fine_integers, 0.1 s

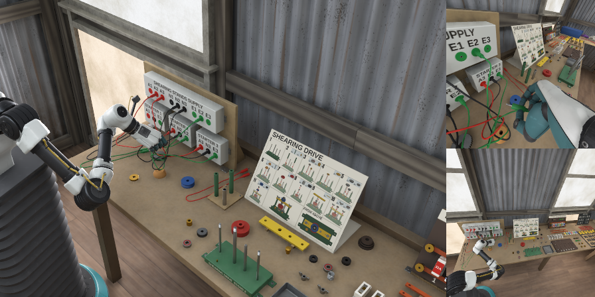R 397 -446 187, 44 2 -90, 2 -100 -2, 1, tips 17 34 106, 19 56 108, 7 45 62, -10 43 56, -22 41 51. Base. Camera -831 -1340 1271, 72 36 -59, 44 -90 0
39657,-44571,18702,-30389,-174,-7090,136,1743,3433,10598,1914,5643,10762,670,4494,6245,-990,4332,5576,-2167,4146,5094,0,0,0

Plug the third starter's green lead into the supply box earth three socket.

41083,-48222,20331,-29932,2358,-7816,0,1864,4342,10164,2046,4841,10307,669,4445,6311,-1005,4277,5588,-2092,4058,5176,18,-1,2
